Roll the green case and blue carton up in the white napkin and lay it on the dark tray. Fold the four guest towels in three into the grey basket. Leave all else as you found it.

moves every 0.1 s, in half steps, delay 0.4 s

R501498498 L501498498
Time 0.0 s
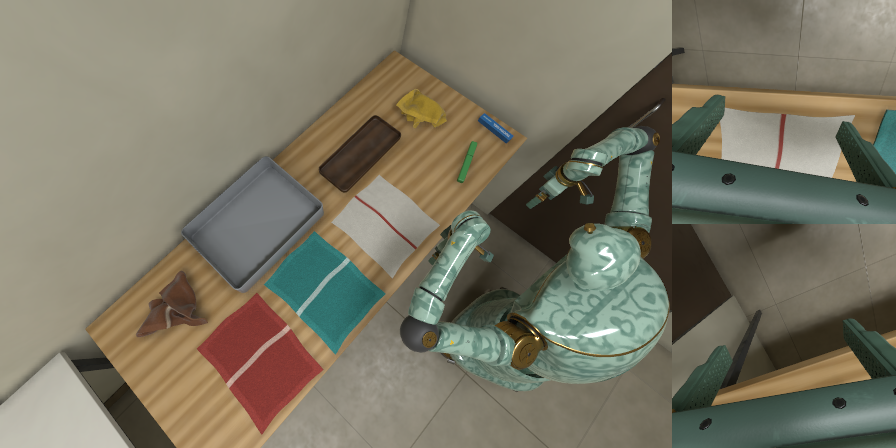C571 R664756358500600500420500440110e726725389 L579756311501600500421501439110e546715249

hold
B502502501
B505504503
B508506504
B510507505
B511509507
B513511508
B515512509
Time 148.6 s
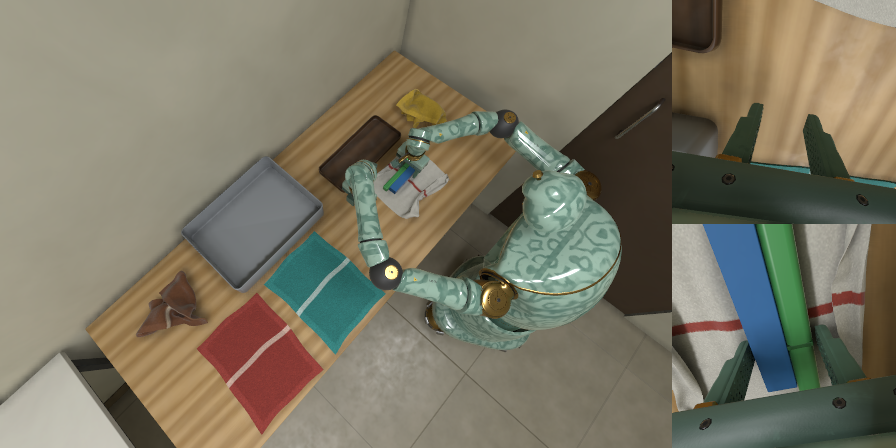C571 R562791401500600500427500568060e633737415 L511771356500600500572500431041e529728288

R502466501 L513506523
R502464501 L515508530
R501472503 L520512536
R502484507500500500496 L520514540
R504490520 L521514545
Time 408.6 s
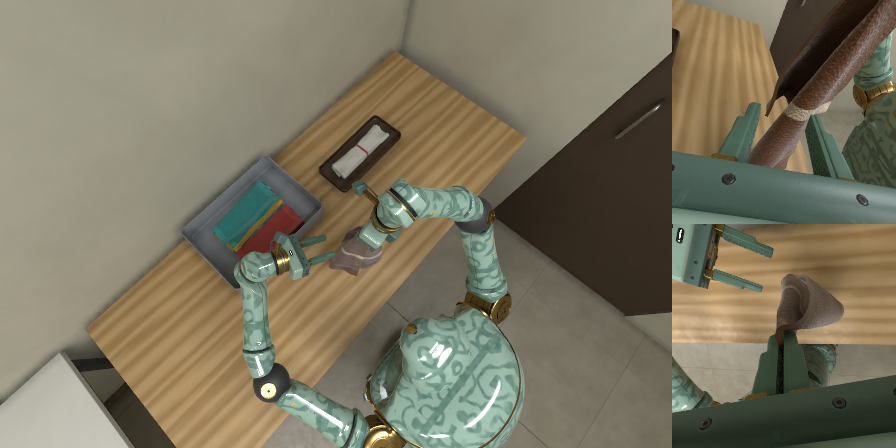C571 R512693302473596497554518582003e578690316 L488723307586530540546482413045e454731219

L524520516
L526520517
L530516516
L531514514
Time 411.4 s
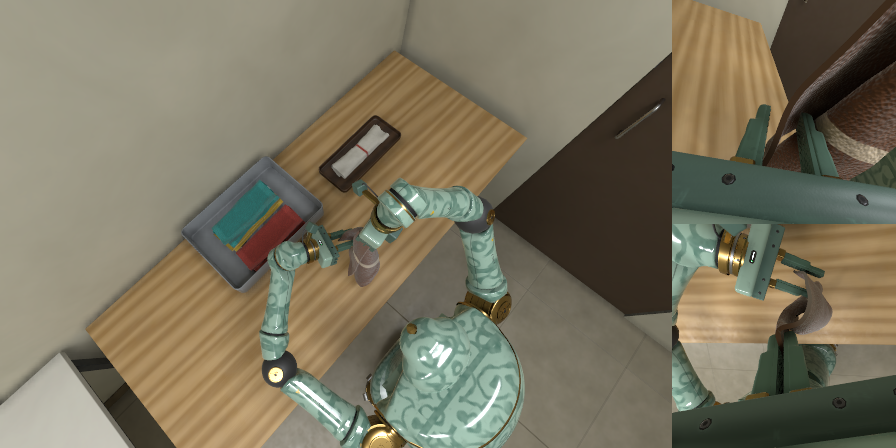C571 R512693302473596497554518582003e578690316 L506733317586530540547482413027e457737227

hold
hold
hold
hold
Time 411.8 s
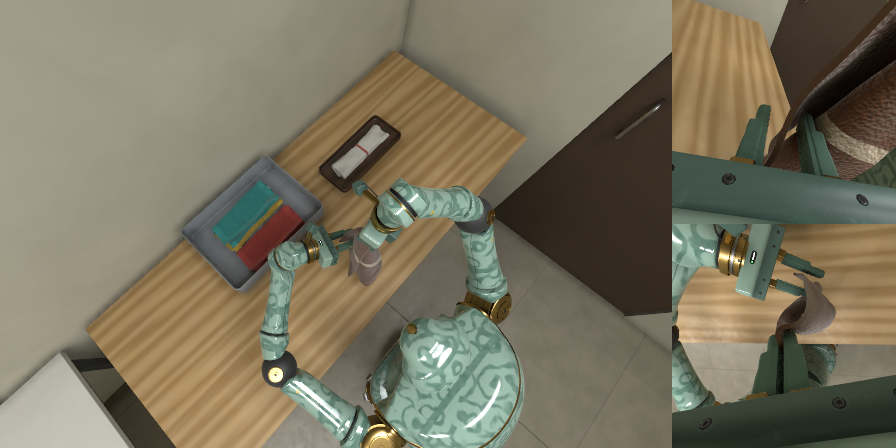C571 R512693302473596497554518582003e578690316 L506734317586530540547482413027e457737227

hold
hold
hold
hold
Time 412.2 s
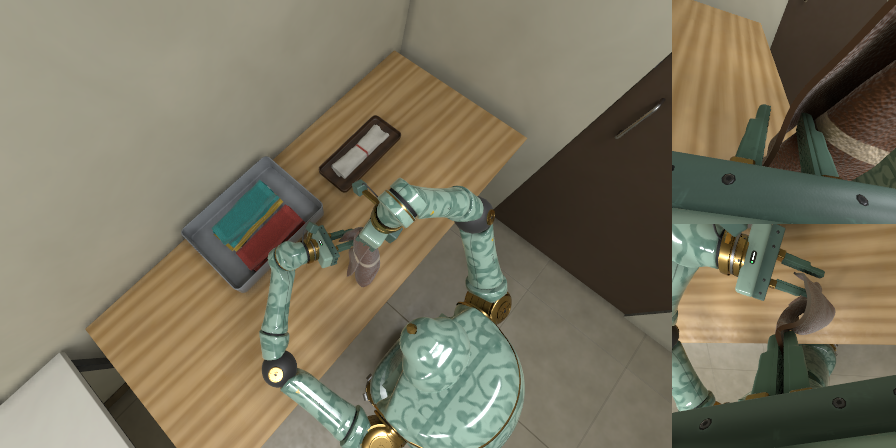C571 R512693302473596497554518582003e578690316 L506734317586530540547482413027e457737227

hold
hold
hold
hold
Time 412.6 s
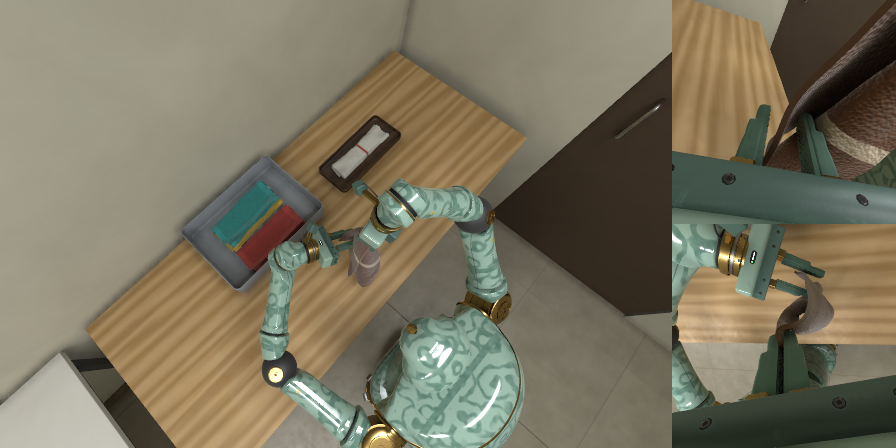C571 R512693302473596497554518582003e578690316 L506734317586530540547482413027e457737227

hold
hold
hold
hold
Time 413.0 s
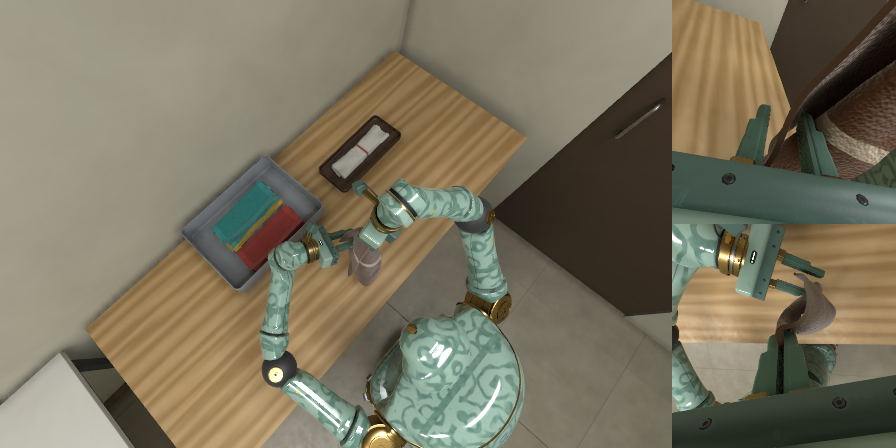C571 R512693302473596497554518582003e578690316 L506734317586530540547482413027e457737227

hold
hold
L501498498502500501490
L501498498502500501490
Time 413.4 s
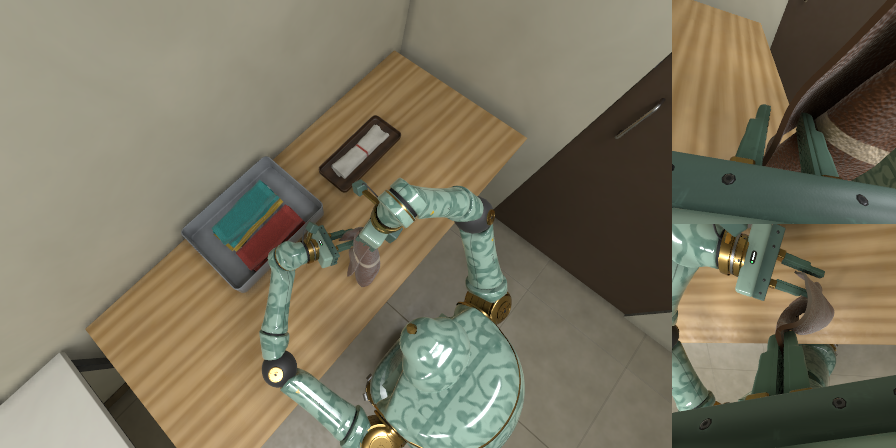C571 R512693302473596497554518582003e578690316 L506734317586530540547482413027e457737227

L501498498500500500491
L503498499500500500491
L502498501500500500495
hold
hold
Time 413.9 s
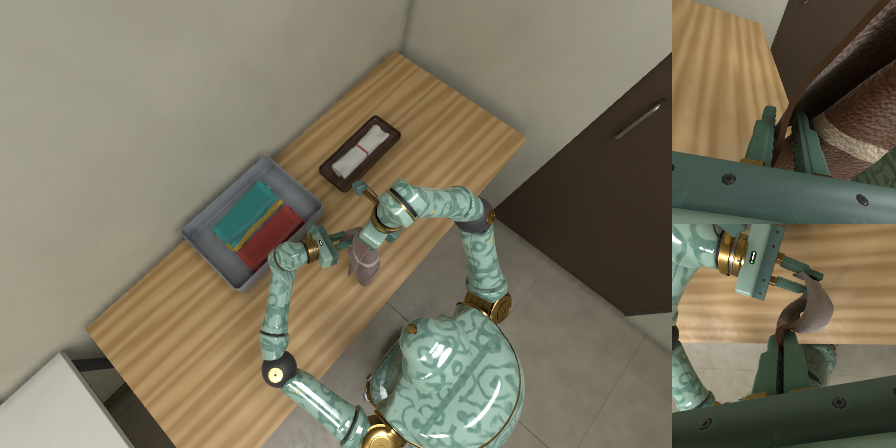C571 R512693302473596497554518582003e578690316 L506733317586530540547482413017e457737226

hold
hold
hold
hold
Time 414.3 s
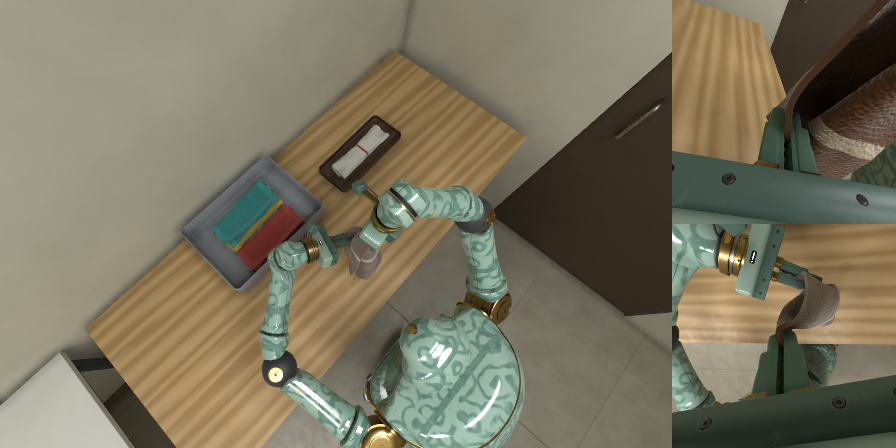C571 R512693302473596497554518582003e578690316 L506733317586530540547482413003e457737227

hold
hold
hold
R500496500502498501500 L501498498
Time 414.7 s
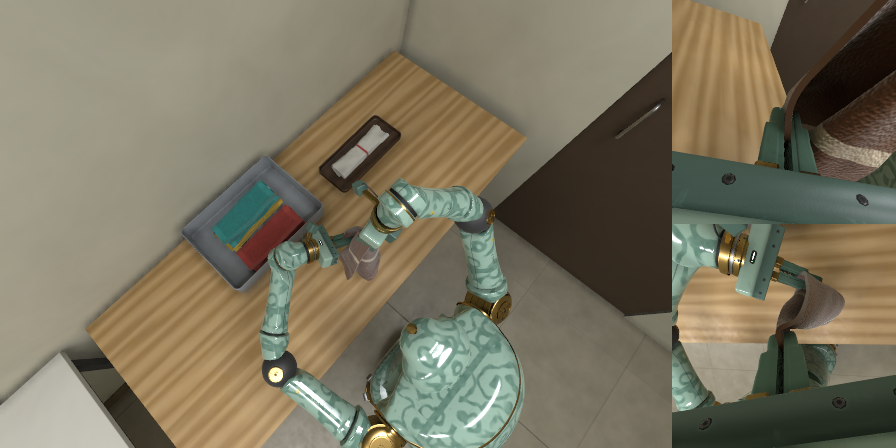C571 R512693302473596497554518582003e578690316 L506733317586530540547482413003e457737227

R497494501505494504500 L492498498500498506500
R492492504509490505500 L481498494498496514500
R489492507513484506500 L469496492498492520500
R484490510515480505500 L463494490496490524500
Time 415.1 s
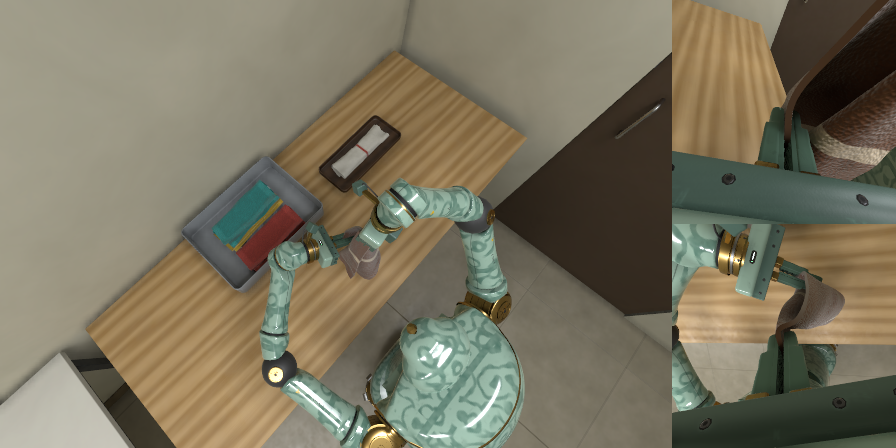C571 R512693302473596497554518582003e578690316 L506733317586530540547482413003e457737227

R484490511517478506500 L459494491497490528500e501450477
R485490514518478508500 L456492488496488530500
R486492517520478509500 L456490486497488528500
R486496517519478506500 L456490486497488528500
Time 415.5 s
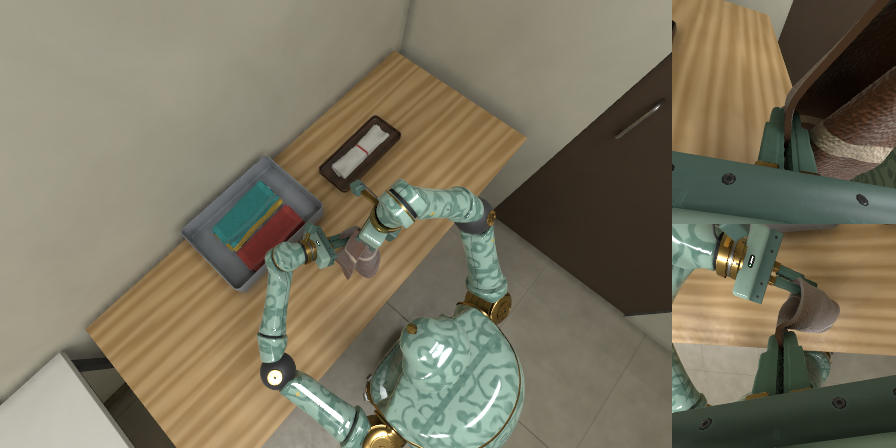C571 R511692303470595501548515587003e578689316 L502733317583537542550485415003e457733225

R486498518520478504500 L454490485497488528500
R487498519520480504500 L453488483499488529500
R489496520520480504500 L454486481499488527500
R489498522520478504500 L454484479499488527500
